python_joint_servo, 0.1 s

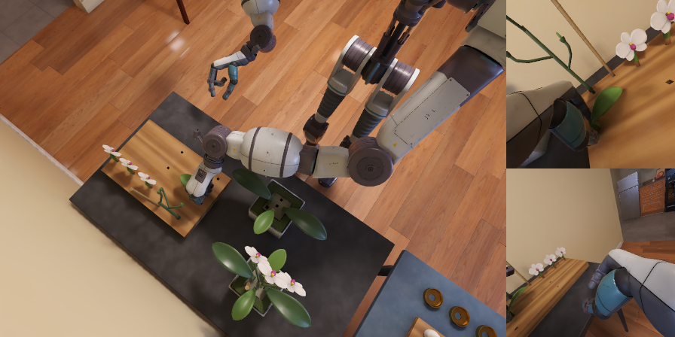R joints -45 59 -6 130 -41 -57 168, 344 -427 133, 74 27 -62, 34 -94 0, 12, tips 21 35 153, 23 81 155, 9 54 93. L joints 54 -4 -79 67 3 -79 74, 676 -242 66, 9 14 -99, -100 -3 -9, 13, tips 21 -35 153, 23 -81 155, 8 -55 93. Torso joints 567. Base. Camera 786 57 1147, -26 -19 -95, -59 81 0
right.servo_j([-0.788, 1.036, -0.107, 2.267, -0.718, -0.996, 2.939])
right.gripper.move(0.012)
right.move_thumb(0.021, 0.035, 0.153)
right.move_index(0.023, 0.081, 0.155)
right.move_middle(0.009, 0.054, 0.093)
left.servo_j([0.950, -0.071, -1.375, 1.168, 0.045, -1.386, 1.300])
left.gripper.move(0.013)
left.move_thumb(0.021, -0.035, 0.153)
left.move_index(0.023, -0.081, 0.155)
left.move_middle(0.008, -0.055, 0.093)
torso.move(0.567)
base.move(0.000, 0.000, 0.000)

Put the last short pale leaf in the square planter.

right.move_middle(0.009, 0.054, 0.092)
left.servo_j([0.964, -0.078, -1.394, 1.156, 0.065, -1.380, 1.315])
left.move_index(0.023, -0.080, 0.155)
